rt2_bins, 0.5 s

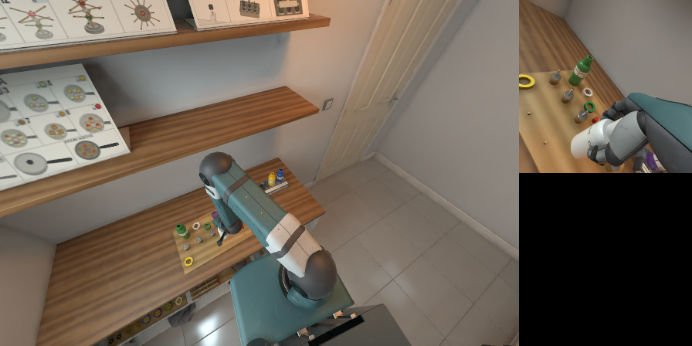R 437 218 143, 0 1 -100, 89 46 0, 42, tips 16 17 124, 21 73 125, 4 75 125. Base. Camera 13 148 1059, 61 -21 -76, -33 -94 0

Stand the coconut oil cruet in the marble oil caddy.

0 158 39 130 127 129 73 182 128 128 128 128 128 128 128 128 128 128 128 128
